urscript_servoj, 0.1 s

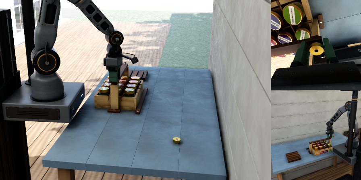R joints -24 4 135 0 40 31, 338 125 964, 0 0 -100, -12 -99 0, 36. Torso joints 513. Base. Camera 562 -1474 1492, -8 94 -34, 100 8 1
servoj([-0.4224, 0.0747, 2.3647, 0.0000, 0.7027, 0.5422])
rq_move(157)
set_torso([0.513])
set_base([0.000, 0.000, 0.0000])

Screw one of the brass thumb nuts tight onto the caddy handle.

servoj([-0.4229, 0.0744, 2.3652, -0.0009, 0.7023, 0.0376])
set_base([0.000, 0.000, -0.0004])
